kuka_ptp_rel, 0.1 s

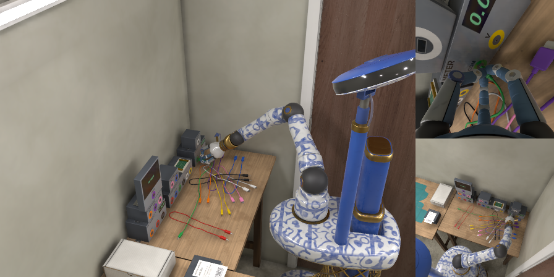R joints 74 59 47 96 47 -1 80, 621 -351 873, 77 -8 -63, -63 8 -77, 1, tips 0 -3 143, 9 4 146, -11 5 146. Torso joints 508. Base. Camera 140 1453 2189, 20 -82 -54, -98 -21 -4

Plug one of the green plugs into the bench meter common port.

PTP_REL {A1 -0.21, A2 -0.07, A3 -0.18, A4 -0.16, A5 0.10, A6 0.12, A7 0.07}
GRIP(2.3)
SET_thumb({thumb_x 0.0, thumb_y -1.4, thumb_z 0.6})
SET_index({index_x -0.2, index_y -0.2, index_z -0.9})
